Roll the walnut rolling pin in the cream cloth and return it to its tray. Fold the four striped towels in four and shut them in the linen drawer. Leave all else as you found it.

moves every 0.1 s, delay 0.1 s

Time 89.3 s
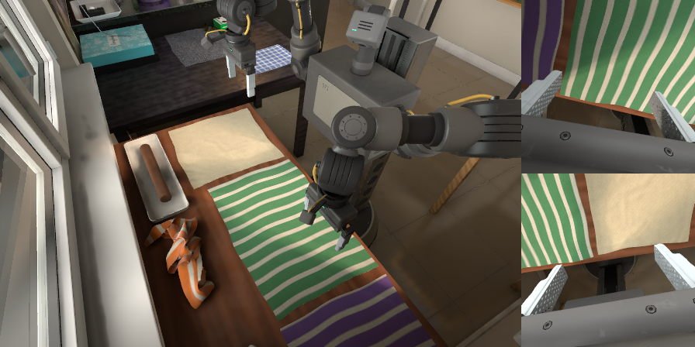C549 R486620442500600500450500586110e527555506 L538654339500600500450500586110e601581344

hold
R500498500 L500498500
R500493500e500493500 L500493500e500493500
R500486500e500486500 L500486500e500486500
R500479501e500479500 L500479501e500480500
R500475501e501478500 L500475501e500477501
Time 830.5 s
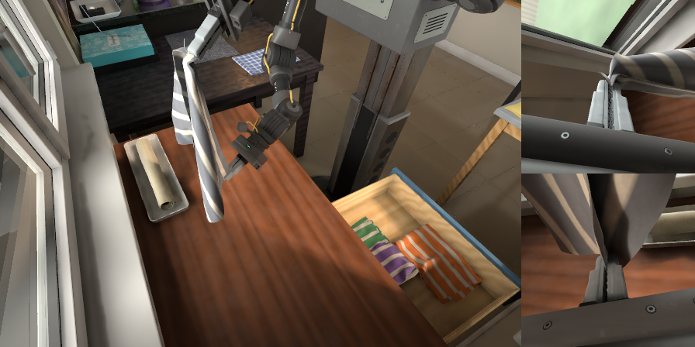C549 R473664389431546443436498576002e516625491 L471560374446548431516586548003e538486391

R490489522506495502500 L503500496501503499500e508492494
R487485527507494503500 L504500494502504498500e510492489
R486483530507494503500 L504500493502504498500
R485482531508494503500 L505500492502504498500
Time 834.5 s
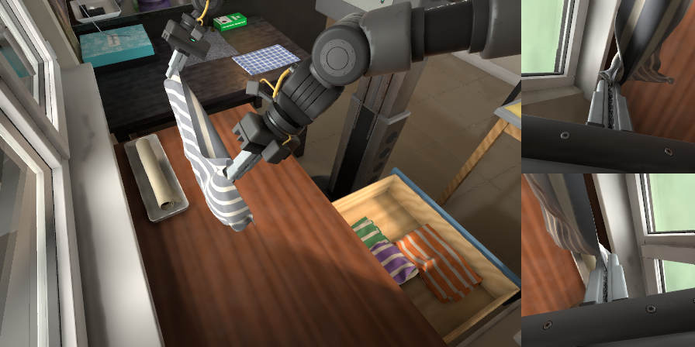C549 R439604428448576460431436467002e453554512 L487602338438577485568563539003e582522324

R499499500 L501503499
hold
hold
hold
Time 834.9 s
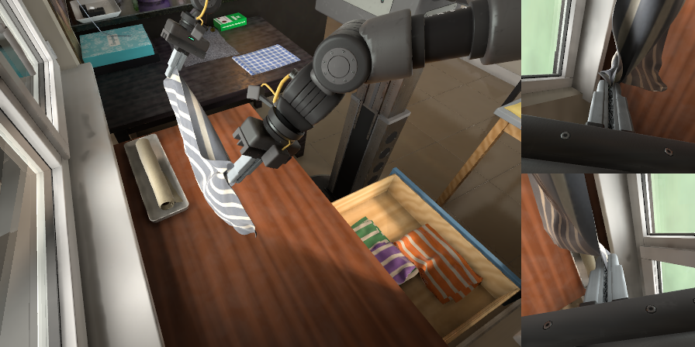C549 R438603427449576461433436464002e453551511 L487604337438577487569562537003e582523324

hold
hold
hold
hold
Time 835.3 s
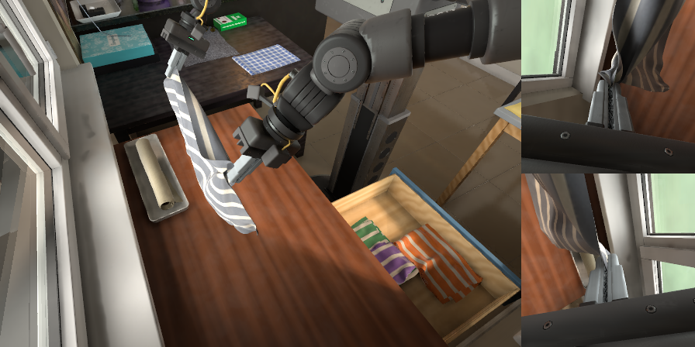C549 R438603428449576461432436464002e453551511 L487604337438577487569562538003e582523324

hold
hold
hold
hold
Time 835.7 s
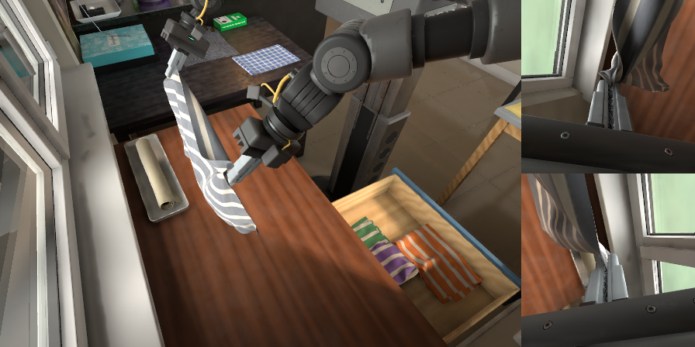C549 R438603428449576461432436464002e453551511 L487604337438577487569562538003e582523324

hold
hold
hold
hold
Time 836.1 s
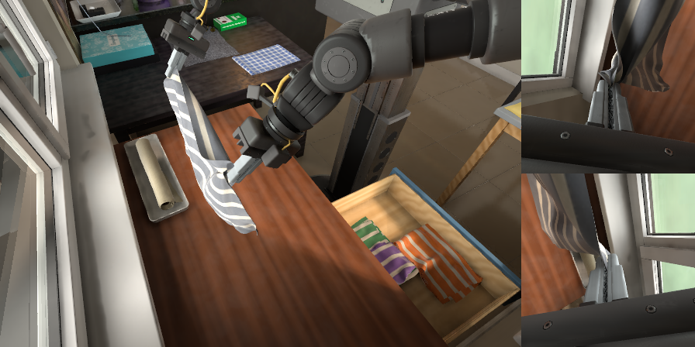C549 R438603428449576461432436464002e453551511 L487604337438577487569562538003e582523324

hold
hold
hold
hold
hold
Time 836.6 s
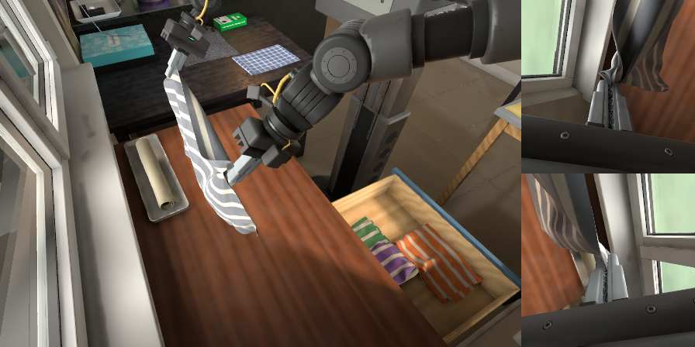C549 R438603428449576461432436464002e453551511 L487604337438577487569562538003e582523324

hold
hold
R499502500 L499502499500500499500
R497504500e498496504 L497504498
R494508500500499499500e499495506 L495508496
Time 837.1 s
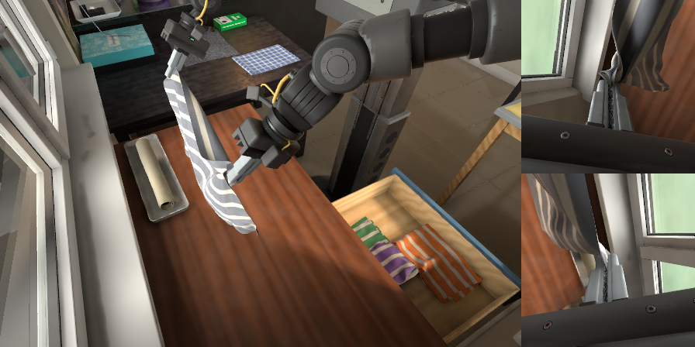C549 R438604427449576460432436464002e453551511 L487604337438578487569561538003e582523324

R492511500500499498500e499505508 L494511494
R492515499500499498500 L494514493
R492516499499499498500 L494515493
R494517500 L495516494
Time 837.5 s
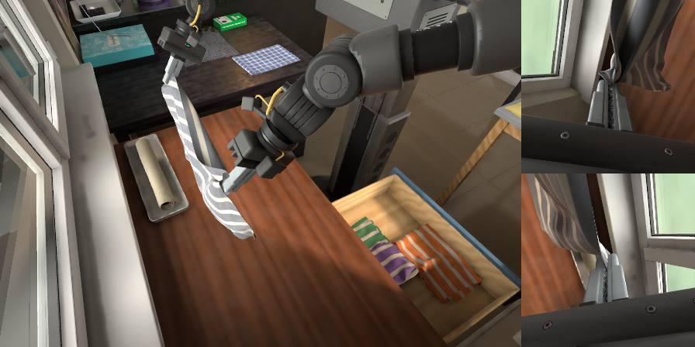C549 R435609427451577460431437463002e453553513 L484609335439578487569561538003e580526324

R496518501500499498500 L498517496
R501517502 L502516500
R505518504 L506517503500500499500
R512519506 L511518506
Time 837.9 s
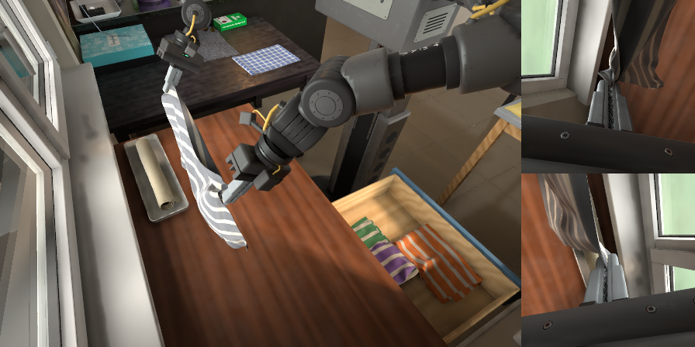C549 R434616427453578459430439462002e453558515 L484616334439578487570561538003e578531324

R516521509 L516521509
R519521512 L520522511e511519494
R522522514500500499500 L523523514e515520495
R525523514 L525523514501501499500e515520494
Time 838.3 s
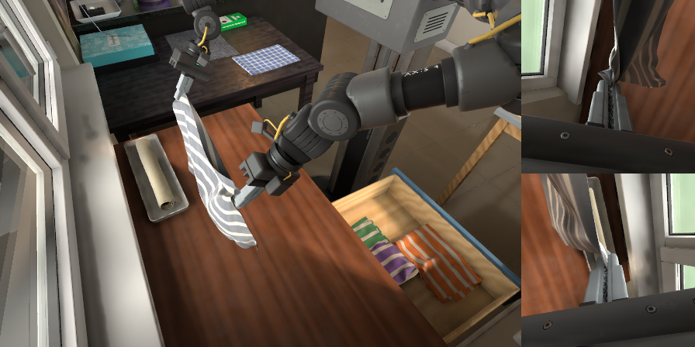C549 R441624431453578459430439462002e454564518 L490624338439578487570561538003e581536323

R526524515 L526524515e513517495
R525525515 L525524514e512516497
R524524514 L524524514e511517498
R523525513 L523524513e510516498
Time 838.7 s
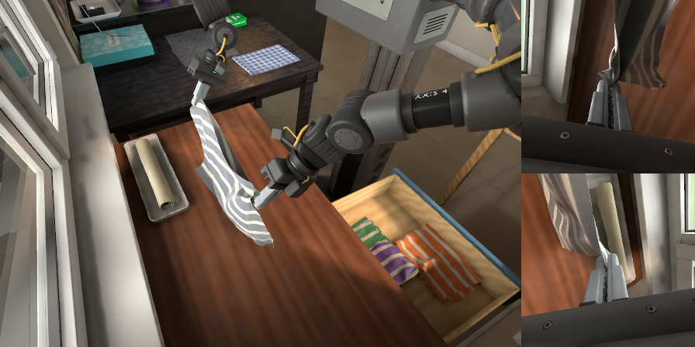C549 R451634437454579459430439462002e456570522 L500634343440579488571560538003e586543321

R522525513 L523525513e509519500
R522526513 L523526514e516526498
R523526513 L523527513e518529499
R524527514 L524527513499500501500
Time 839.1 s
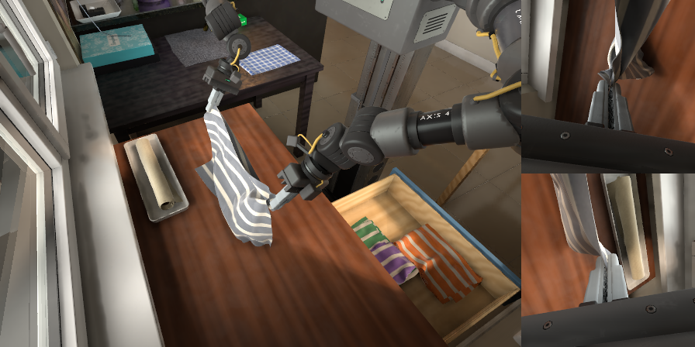C549 R460644442454579459430439462002e459578525 L509644349440579488571560538003e591551320

R524527515 L524526514
R523526514e509516516 L524526514
R523527514500500501500e507512515 L523526514
R522526513e504506511 L523525513
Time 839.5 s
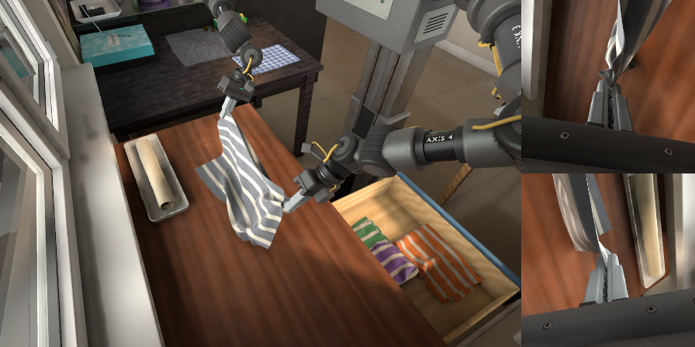C549 R468654447454579459430440462002e463586530 L518654353439578487570561537003e597562321

R522524512 L522524513500500501500e520528505
R522523512499499500500 L522524512
R523522511498499501500 L522523511
R521522513 L521522512499500502500
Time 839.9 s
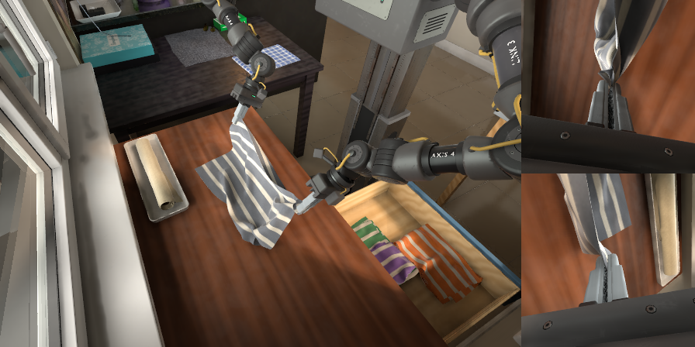C549 R477664452453578459430439462002e463587531 L527664359439578487570561537003e603572323

R520522512499500501500 L521522513
R517519511e508510465 L519520511
R516517510499500501500e519532492 L517517510499500501500
R516517511500501501500e527546510 L516516510499500502500e513521510
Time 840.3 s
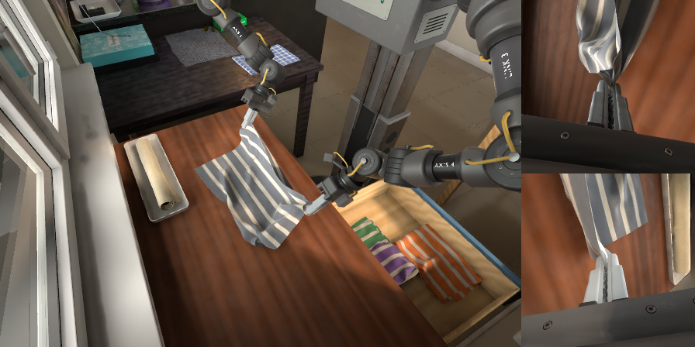C549 R486673457452577458432437463002e462584515 L536673363438577486569562537003e608581326

R516518512499501502500e530546509 L517516511e517523512
R516518511e530541504 L518518511499500502500e515522512
R516517509499500502500e528534503 L517517509
R515517508499500502500e527531507 L516517508499500501500
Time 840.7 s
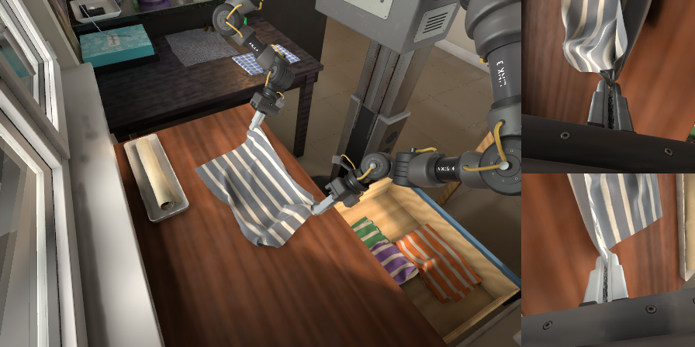C549 R493680462451576458433436463002e473601519 L543680368436575485567564536003e613589330

R514516508498500502500e527528512 L514515508499500502500
R513515509498500502500e527526518 L514514509
R513514509499500502500e528524523 L514513509499500502500
R513514509499500502500e528521523 L513513508499500502500
